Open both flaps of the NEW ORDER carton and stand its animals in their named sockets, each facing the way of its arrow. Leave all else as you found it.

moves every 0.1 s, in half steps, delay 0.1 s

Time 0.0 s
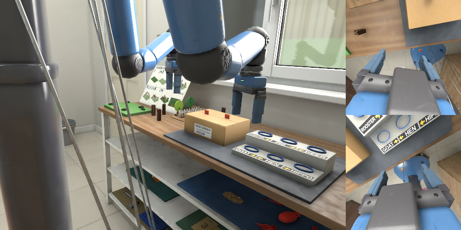C515 R559551429500600500533500406094e515504363 L501545511500600500533500406094e464512444

hold
B501503503
B503512509
B507524518
B510536527
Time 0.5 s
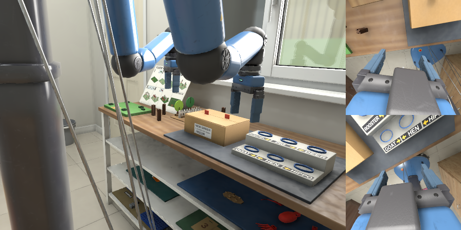C515 R558551433500600501535501406094e515504366 L499544513500600501535501406094e463512446

B512546535
B514553540
B515558544
B515561547
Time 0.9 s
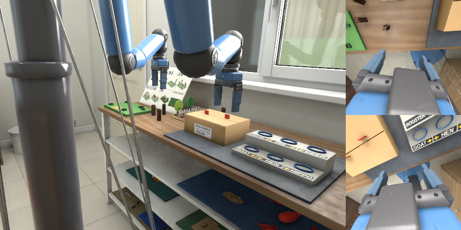C515 R549551467500600500545500411094e514504391 L481545540500600500545500411094e454512466

B515561547
B515558546
B513554542
B512548537
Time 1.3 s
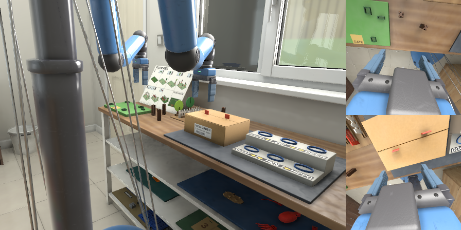C515 R531551507500600500558500418094e508504427 L454545569500600500558500418094e438512492

B510539531
B508529523
B505517514
B502506505
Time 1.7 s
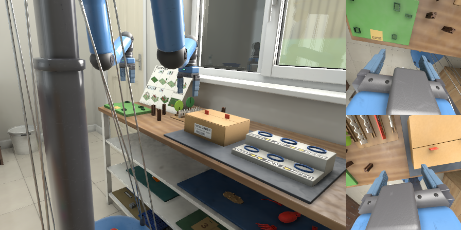C515 R518552530501600500564499423094e501504450 L435546585501600500564500424094e425512508

hold
hold
hold
hold
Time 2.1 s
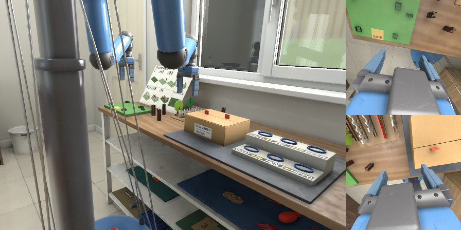C515 R518551528500600501565500424094e500504452 L435545584500600501565500424094e424512509

hold
hold
hold
hold
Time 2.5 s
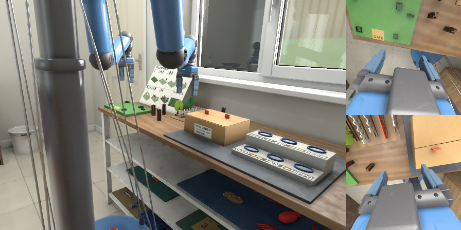C515 R517551530500600500565500424094e500504452 L434545585500600500565500424094e424512510

hold
R515500487503500497460
R534504475508500491460
R560506457514500483460
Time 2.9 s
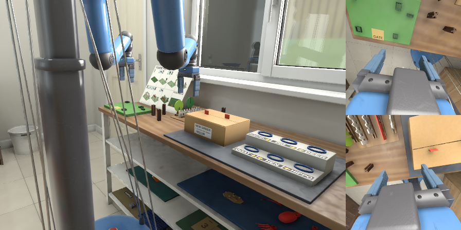C515 R520551527502600502565500424094e500505451 L435545585500600500565500424094e424512510

R580508440518500478500
R589508434522500475460
R590508431521500473467
R592506431521502473500
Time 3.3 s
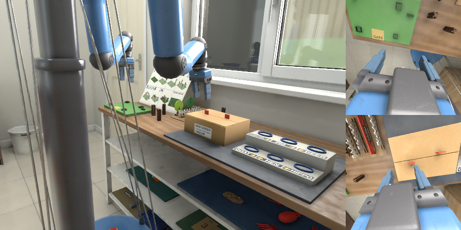C515 R538553515518597516565501424051e499510435 L435545585500600500565500424094e424512510

R589508436522502475500
R582512440520500475500
R572516447516500478500
R550526464511500486500
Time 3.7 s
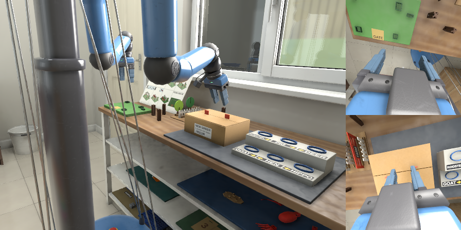C515 R556555501535588530564500424040e493513418 L434545585500600500565500424094e424512510

R527534479506500492500
R512530492503500495500
R504520499
R500510500
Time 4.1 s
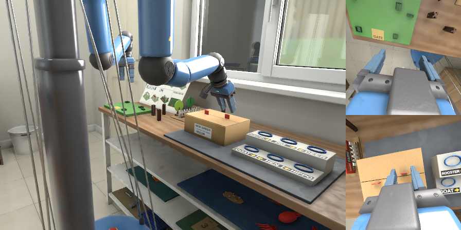C515 R562561497540585534565500424040e490513413 L435545585500600500565500424094e424512510

hold
hold
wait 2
R498514501
R498528501
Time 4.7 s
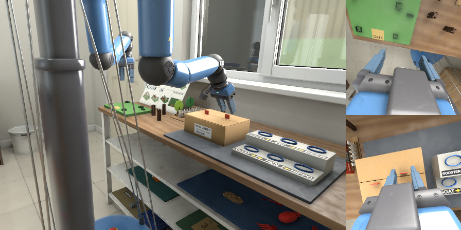C515 R562563497540585534565500424040e490513413 L435545585500600500565500424094e424512510

R500528500
R500520500
hold
R500502500
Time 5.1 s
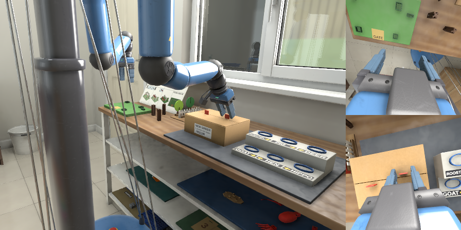C515 R562568497540585534565500424040e490513413 L435545585500600500565500424094e424512510

R500500500500500500483
hold
hold
hold
hold
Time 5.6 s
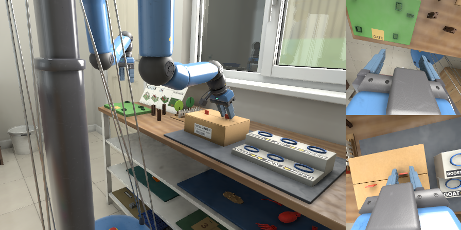C515 R562568497540585534565500424024e490513413 L434545585500600500565500424094e424512510

R500498500500500500497
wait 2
R500500500500500500496
R500500500502500499508
hold
R500498500500500500500
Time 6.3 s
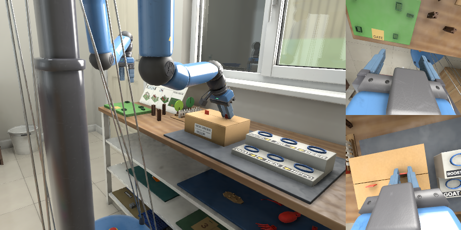C515 R562568497540585534564500424023e490513413 L434545585500600500565500424094e424512510

hold
hold
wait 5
R503488503
R506478505
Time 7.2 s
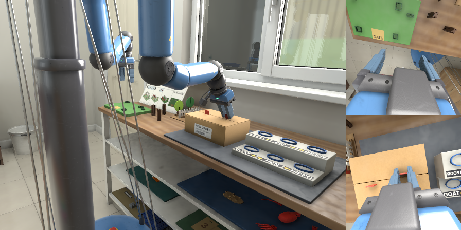C515 R562568497540585534564500424024e490513413 L435545585500600500565500424094e424512510

R511466509
R520456517
R526454524
R531460526499500502500
